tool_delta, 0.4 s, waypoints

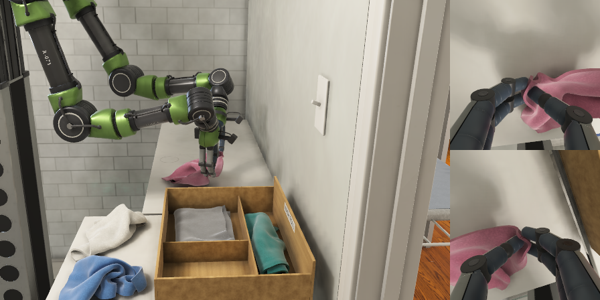R -38 510 1295, 1 100 3, -32 3 -95, 0, tips 0 -10 145, 12 4 147, -12 5 147. L -20 509 1473, 0 100 -3, -16 -3 -99, 0, tips 0 11 144, 12 -3 146, -12 -3 146. Base. Camera 602, 0 32 95, 100 -1 0

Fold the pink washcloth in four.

R507484417500500505500t500532480i500475485m500474485 L516489417500500482500t500470482i500525485m500524486 B500500500
